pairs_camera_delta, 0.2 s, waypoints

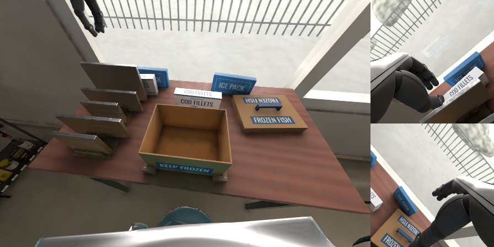R 275 -262 179, 0 60 80, -6 -80 60, 96, tips 15 -12 123, 21 106 124, 4 106 125. L -282 -298 393, 0 60 80, -10 80 -60, 20, tips 16 -30 123, 21 -64 124, 4 -67 124. Base. Head -4 53. Camera 459, 0 -60 -80

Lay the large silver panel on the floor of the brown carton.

R: position x=+0 y=+0 z=+0 | L: position x=-26 y=+12 z=+47 rotation rx=-0.1 ry=+0.7 rz=+1.0 grip=+7 thumb thumb_x=-1 thumb_y=+4 thumb_z=+1 index index_x=+0 index_y=-4 index_z=+1 middle middle_x=+0 middle_y=-2 middle_z=+1 | base forward=+0 left=+0 turn_left=+0.0 | head pan=-0.1 tilt=-0.1
